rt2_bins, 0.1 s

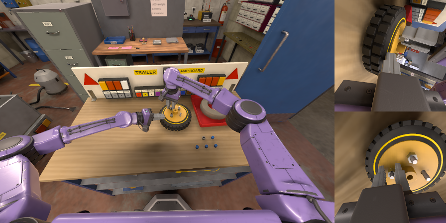R 607 -30 78, 0 0 -100, -45 -89 0, 22. L 542 24 67, 38 -85 -36, 15 -33 93, 0. Base. Head -1 48. Camera 127 0 569, 67 -1 -74, -1 -100 0

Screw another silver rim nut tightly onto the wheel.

0 128 129 128 129 128 173 171 128 128 128 128 128 128 255 128 128 128 128 128
